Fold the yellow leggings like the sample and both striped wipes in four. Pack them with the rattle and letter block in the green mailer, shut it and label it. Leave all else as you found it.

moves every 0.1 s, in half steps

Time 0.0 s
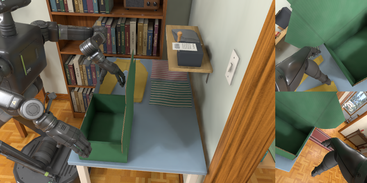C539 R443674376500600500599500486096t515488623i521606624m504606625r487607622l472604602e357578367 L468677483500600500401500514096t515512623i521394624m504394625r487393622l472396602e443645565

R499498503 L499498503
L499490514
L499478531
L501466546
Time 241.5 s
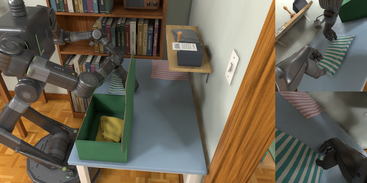C539 R490716523497600500600503501031t515525624i521571625m504571625r488568622l472570609e443654446 L465699570517598488419521554035t515478624i521429626m504428625r488428622l472426609e364670607

R494504497m500497499
R494504497t501511497i500492499m500496499r500498500l500498500
R494502497t501505499i500495499
R494502497t501505499i500495499m500497500r500498500l500498500
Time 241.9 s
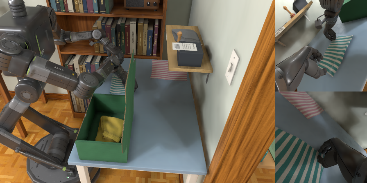C539 R489716523498600500600502501011t516538621i521564624m504566624r488564622l472567609e443654446 L465699570517598488419521554035t515478624i521429626m504428625r488428622l472426609e364670607

R492502498t500506499i500495499m500497500r500498500l500497500
Rm500497500r500498500
R494500497t500504499i500496500m500497500r500497500l500497500
R494500497t500503499i500497500m500497500r500497500l500497500
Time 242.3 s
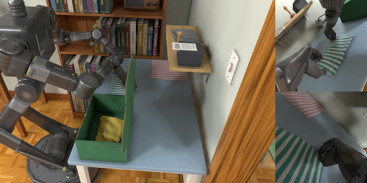C539 R488716522497600500600503501001t516544620i521558623m504562624r488561622l472563609e443655446 L465699570517598488419521554035t515478624i521429626m504428625r488428622l472426609e364670607

R492500498t500503499i500497500m500497500r500497500
Ri500497500m500497500r500497500l501498500
R495500499t500503500
R495500499i500497499m500498500r500498500l500498500
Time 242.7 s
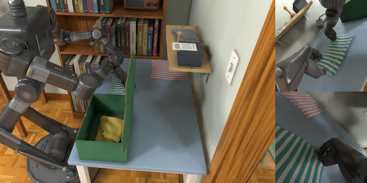C539 R487716522497600500600502501000t516546620i521557624m504559624r488558622l473561609e443655446 L465699570517598488419521554035t515478624i521429626m504428625r488428622l472426609e364670607

R495500499t500504499i500496499m500498500r500498500l500497500
R495500499m500497500r500498500
Rt501504499i499496499r500498500l500498500e504494502
Rt501504499i499495499
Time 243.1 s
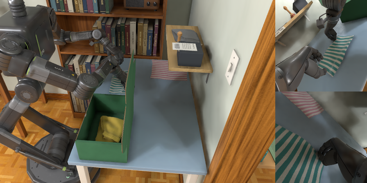C539 R486716523497600500600503501000t516547620i521557624m504556624r488556622l472558609e443655445 L465699570517598488419521554035t515478624i521429626m504428625r488428622l472426609e364670607

Rt501505499m500499500r500498500l500498500
R501502497t501505498i500494498m500498499
Rt501506498r500498500l500498500
Ri500494498m500498500
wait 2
Ri499493498r500499500l500499500
Rt501506497
R498498497
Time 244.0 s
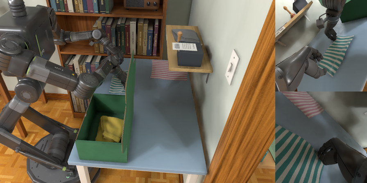C539 R486716523497600501600502501000t515547621i521556624m504554624r488553622l472555609e443654445 L465699570517598488419521554035t515478624i521429626m504428625r488428622l472426609e364670607

R498494497t501507498i500493498
R498488497
R496482498m500498499
R494480497t501508497i499492497r500499500l500499500 L499498498
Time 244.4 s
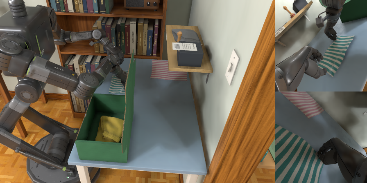C539 R485715522497600500600503501000t515547621i521556625m504554624r488552622l472554609e443654445 L465699570517598488419521554035t515478624i521429626m504428625r488428622l472426609e364670607

R491480496500502500500m500497499
R491482496499504503500t500493503i500499500m500500501r500498500l500498500
R491482496499504503500t500496503i501496500m500498501r500495500l500495500
R490482494499504503500t500498502m500497501
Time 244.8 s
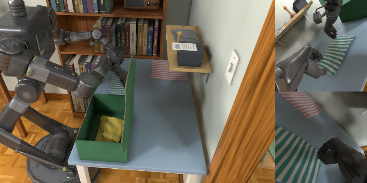C539 R484712522496600500600504499000t515544623i521556625m504553624r488551622l472552609e444653444 L465699570517598488419521554035t515478624i521429626m504428625r488428622l472426609e364670607

R488480495501504502500t500503501i500495500m500496501
R488480495501504502500t501505499i499497499m500499500r500503500l501503500
R492484498t501507497i499496498m500499499
R496492498t500503498i500497499
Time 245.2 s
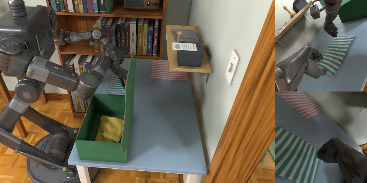C539 R482708521495600500600505497000t515544625i521554626m504551625r488550622l473551609e444652443 L465699570517598488419521554035t515478624i521429626m504428625r488428622l472426609e364670607

Rt501504498i500496499
Rt501504499
R503502498
R510510501500498500500
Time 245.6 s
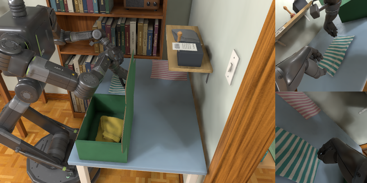C539 R482708521495600500600505497000t515543624i521553626m504551625r487551622l473552609e444652443 L465699570517598488419521554035t515478624i521429626m504428625r488428622l472426609e364670607

R515518503501496502500
R518520503499496503500
R520520502499496503500
R518520503501496502500
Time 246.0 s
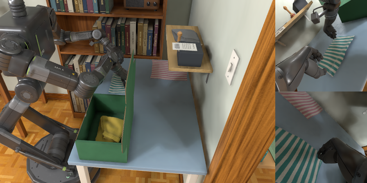C539 R485711522494600500600506499000t515544624i521553626m504551625r487551622l473552609e444653445 L465699570517598488419521554035t515478624i521429626m504428625r488428622l472426609e364670607

R515518503501496502500
hold
hold
hold
hold
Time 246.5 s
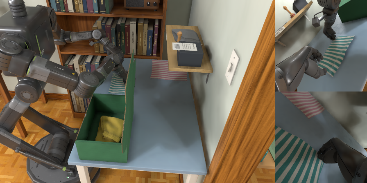C539 R487714523493600500600507501000t515544624i521553626m504551625r487551622l473552609e443653446 L465699570517598488419521554035t515478624i521429626m504428625r488428622l472426609e364670607

hold
R499502498
R499504498
R500506500
R500504500
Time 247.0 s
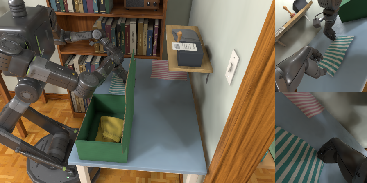C539 R487715523493600500600507501000t515544624i521553626m504551625r487551622l473552609e443654446 L465699570517598488419521554035t515478624i521429626m504428625r488428622l472426609e364670607

R501506497
R501504497t501508498i499495498m501498499r500496500l500496500
R501504497t502514495i499492497m501496498
Rt502519493i499490496m501495498
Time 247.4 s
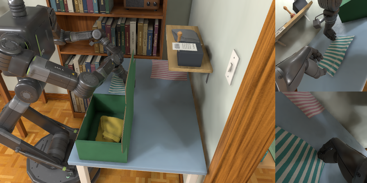C539 R488716523493600500600507501000t514544624i521552625m504551625r487548622l472550610e443654447 L465699570517598488419521554035t515478624i521429626m504428625r488428622l472426609e364670607

hold
hold
R495504496500502500500
R493504495
R490504494500504500500
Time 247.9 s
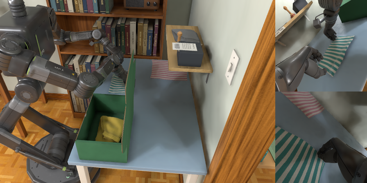C539 R487716523494600500600506501000t514546624i521553626m504551625r487547622l473549609e443654447 L465699570517598488419521554035t515478624i521429626m504428625r488428622l472426609e364670607

R489504493
R491504492498504501500
R492504493498504501500
R490504494501506502500
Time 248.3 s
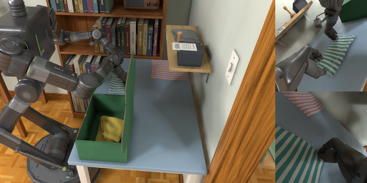C539 R486716522494600500600506498000t514546624i521553626m504551625r487547622l473549609e443655446 L465699570517598488419521554035t515478624i521429626m504428625r488428622l472426609e364670607

R490504494501504502500
hold
R495504496
hold
hold
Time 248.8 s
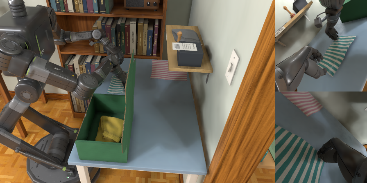C539 R485716522493600501600507496000t514546624i521553626m504551625r487547622l473549609e442655446 L465699570517598488419521554035t515478624i521429626m504428625r488428622l472426609e364670607

R495504496500502504500
R494502494500504507500
R493502492500504507500
R492502493500504507500
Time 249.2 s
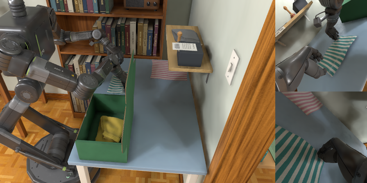C539 R484716521490600501599510494000t514546624i521553626m504551625r487547622l473549609e442655446 L465699570517598488419521554035t515478624i521429626m504428625r488428622l472426609e364670607

R492502493500504509500
R492502493500504509500
R493502492500504509500
R494502494500504509500
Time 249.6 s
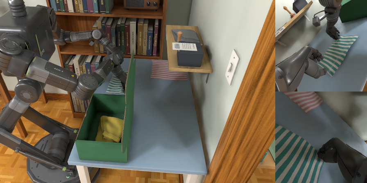C539 R483716521485599502599515492000t514546624i521553626m504551625r487547622l473548609e442656445 L465699570517598488419521554035t515478624i521429626m504428625r488428622l472426609e364670607

R497496495
R497490495e505490501
R498484497e507488500
R499480498t503516494i499490496l500501500
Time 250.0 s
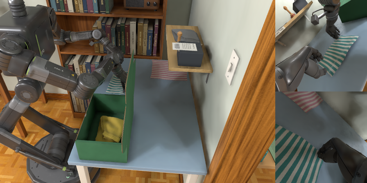C539 R482714520483599502598517491000t514546624i521553626m504551625r487547622l473549609e443654445 L465699570517598488419521554035t515478624i521429626m504428625r488428622l472426609e364670607

R501476497500490496500t502507497i499496498m500501499r499506500l499505500
R505470497501480490500t501491500i500507500m500509500r500513501l498514501
R507470496502472487500t501480501i500514501m500515501r500521500l499520501
R507470496502472487500t500479500i500515500m500511500l500515500
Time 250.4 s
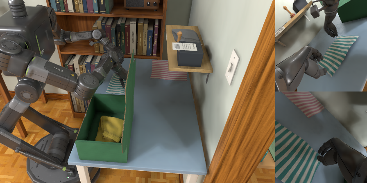C539 R483709520489599500599511505014t515534625i521563626m504562626r487563622l471565610e444652441 L465699570517598488419521554035t515478624i521429626m504428625r488428622l472426609e364670607

R506470494500472488500t500486500i500509500m500510500l501507499
R505470497500472488500r500504500l501504499
R505470497502472487500
R505472497502474487500
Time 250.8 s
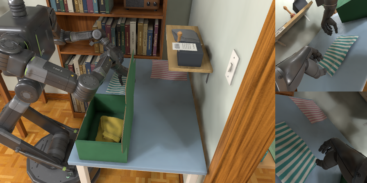C539 R484704519496600500598504521029t515525624i521569626m504569625r487569622l472571609e446650436 L465699570517598488419521554035t515478624i521429626m504428625r488428622l472426609e364670607

R504480495502482492500
hold
hold
hold
hold
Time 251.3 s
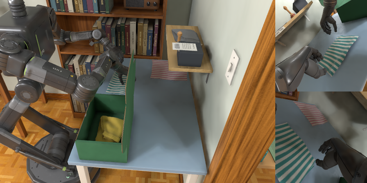C539 R485701519500600500596500529030t515524624i521569626m504569625r487570622l472571609e446648433 L465699570517598488419521554035t515478624i521429626m504428625r488428622l472426609e364670607

R492500507500488500500t500498500i500502500m500502500r500502500l500502500e504490500 L512494505504506500500t500503500i500497500m500497500r500497500l500497500
R486498515500474500500t500492500i500508500m500508500r500508500l500508500 L526490513509510500500t500509500i500491500m500492500r500492500l501493500
R484498521500466500500t500487500i500513500m500513500r500512500l500512500 L533486518512514500500t500514500i500487500m500487500r500487500l500487500
R484498521500464500500t500485500i500515500m500515500r500514500l500515500 L533488518510514501500t500515500i500486500m500486500r500486500l500487500
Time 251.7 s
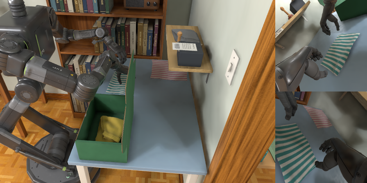C539 R483701522500600500591500542044t515517624i521576626m504577626r487577622l472579610e447647433 L469698572517598492422518560051t515486624i521420626m504420625r488420622l473418609e369668609

R484498521500464500500r500510500 L533486518512514500500t500510500
R482498522500464500500i500505499 L532488516511514499500
R482498522500464500500 L532488516511514499500l500499500
R481498520502464499500 L532488516509514500500
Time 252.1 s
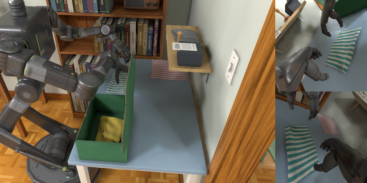C539 R480701527500600500576500566064t515507624i521586625m504587625r487587622l472589609e448645433 L476696577516599498429513569070t515496624i521411626m504411625r488410622l472409609e378665612

R481498520502464499500 L533486518512514500500
R482500522500464500500 L534488515512514500500t500503500i500497500m500497500r500497500l500496499
R484504528500464500500e507484517 L535490512511510499500t500508500i500491500m500491500r500491500l500492497
R483512531501462502500e507488524 L536494507509506495500t500513499i500488499m500486500r500489500l500491496
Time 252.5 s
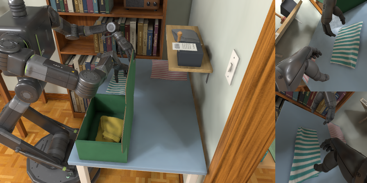C539 R477702531500600500559500580065t515507624i521587625m504587625r487587622l472589609e449643434 L482694580516599503435508575077t515500624i521407626m504407625r487407622l472406607e387663612

R484516532503460501500e506492527 L537498504509506495500t500513498i500490499m500486500r500487500l500490495
R482516533502460499500 L537498504509506495500t500508499i500492499r500491500
R484516532502460499500 L537496504509506495500
R485516534502460499500 L536496502509506495500
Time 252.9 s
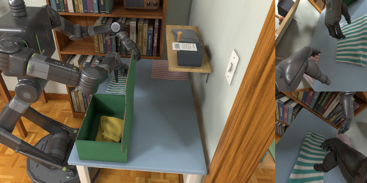C539 R473706539500600501532499595065t515507624i521587625m504587625r487587622l472589609e449642440 L491694582520598509438506578096t515512623i521395625m504394625r487393622l472396602e394663611

R485516534502460499500 L536498502509506495500
R484516532502462499500 L534498503509504495500
R489518520502474499500e485526530 L522496501
R494520506e486530515 L508496498502502496500
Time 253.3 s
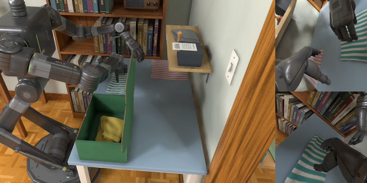C539 R471710545500600501511499599065t515507624i521587625m504587625r487587622l472589609e448644447 L497694583522597512440503580096t515512623i521396625m504394625r487393622l472396602e400662608

R497520499e488526507 L499496498
R498518497
R499512498
hold
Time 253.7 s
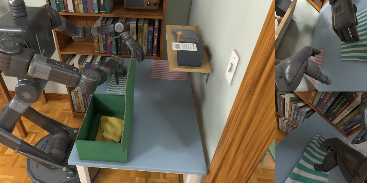C539 R471714544500600502511498599065t515507624i521587625m504587625r487587622l472589609e446648447 L497694583523596513441504581096t515512623i521396625m504394625r487393622l472396602e399663608

R499498498500500500500
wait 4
R497496499 L496496498
hold
hold
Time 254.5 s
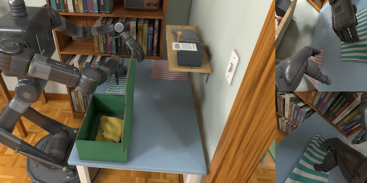C539 R471713545500600501511499599065t515507624i521587625m504587625r487587622l472589609e446648448 L497694583523596513441504581096t515512623i521396625m504394625r487393622l472396602e399663609

hold
R498502497
R498506497
R498508497
R497506499
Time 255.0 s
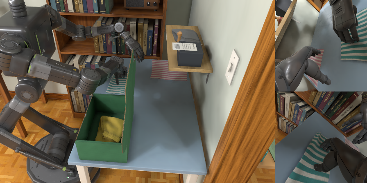C539 R471714544500600501511499599065t515507624i521587625m504587625r487587622l472589609e446649448 L497694583523596513441504581096t515512623i521396625m504394625r487393622l472396602e399663609

R497506499
R497506499
R499504498
hold
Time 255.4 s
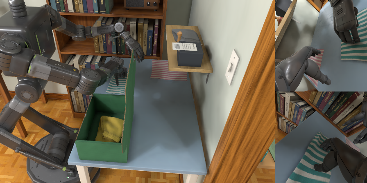C539 R471716545500600502511498599065t515507624i521587625m504587625r487587622l472589609e445649448 L497694583523596513441504581096t515512623i521396625m504394625r487393622l472396602e399663609

hold
Rt500502500i500498500m500498500r500498500l500499500
R498502497t500507500i500496500r500494500l500494500
R498502497498500501500t501515499i500493500m500497499l500494500
Rt501522498i500490500m500495499r500495500l500496499
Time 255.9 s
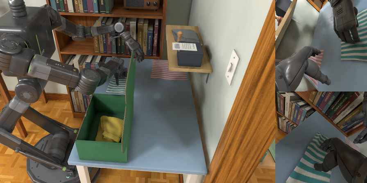C539 R471716544500600501511499599058t515511624i521582625m504585625r487582622l472583610e445649448 L497694582523596513441504581096t515512623i521396625m504394625r487393622l472396602e399663609

R497502499500500500500t501520498i500490500m500493500r500496500l500497499
Rt500511499m500493500r500494500l500495500
Rt500502500i500494499m500494500r500492500l500493500
Rt500499501m500495500r500492499l500492500
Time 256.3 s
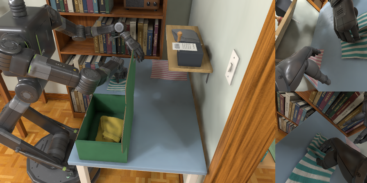C539 R471716545500600501511499599032t516529623i521574625m504577625r487575622l472577609e445650448 L497694583523596513441504581096t515512623i521396625m504394625r487393622l472396602e399663609

Rt500498501i500497500
Rt500495501i500501501m500499501r500499500l500499500
Rt499490501i500505501m500503500r500506500l500506500
Rt499487501i500507500m500504500r500509500l500509500
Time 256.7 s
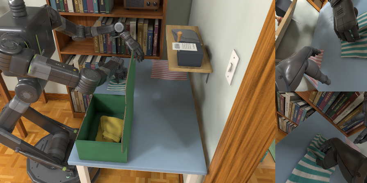C539 R471716545500600501511499599032t516527623i521572625m504575625r487571622l472573609e445649448 L497694583523596513441504581096t515512623i521396625m504394625r487393622l472396602e399663609

Rt499488501i500507500m500504500l500508500
Rt500490500i500505500m500503500l500504500
Rt500491500
Ri500501500
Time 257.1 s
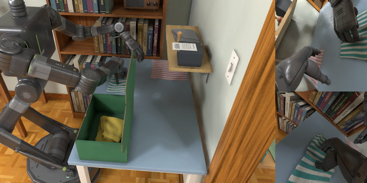C539 R471716545500600501511499599050t515514624i521580625m504580625r487580621l472582609e445649448 L497694583523596513441504581096t515512623i521396625m504394625r487393622l472396602e399663609

Rt500500501i500497500m500498500r500498500l500498500
Rt501506500i500498500m500499500r500495500l500495500
Rt501514499i500495500m500498500
Rt501521497i500492499m500497500
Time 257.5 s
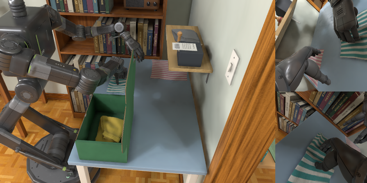C539 R471716545500600501511499599046t515517624i521577625m504579625r487576621l472578609e445649448 L497694582523596513441504581096t515512623i521396625m504394625r487393622l472396602e399663609

R499502498t501519497i500491499m500495500r500498500l500498500
Rt501514497i500491499m500494499r500496500l500496500
Rt500505499m500494499r500494500l500494500
Rt500499501i500497500m500496500r500494500l500494500
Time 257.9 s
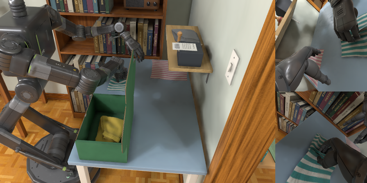C539 R471716545500600501511499599019t516536621i521567624m504572624r487571621l472573609e445650448 L497694583523596513441504581096t515512623i521396625m504394625r487393622l472396602e399663609

Rt500496501i499500500r500497500
Rt499493502i500502501m500500501r500501500l500501500
Rt499492502i500503501m500502501r500501500l500501500
Rt499491502m500499501r500501500l500502500
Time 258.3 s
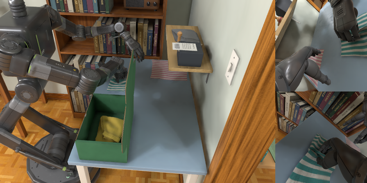C539 R471716545500600501511499599023t515531623i521567625m504570625r487569621l472571609e445650448 L497694583523596513441504581096t515512623i521396625m504394625r487393622l472396602e399663609

Rt500496502i500499501m500496501r500498500l500498500
Rt500503500i500498500m500499500r500496500l500496500
Rt501512497i500494498m500498499r500496500
Rt502517495i500491497m500496498r500496500l501496500
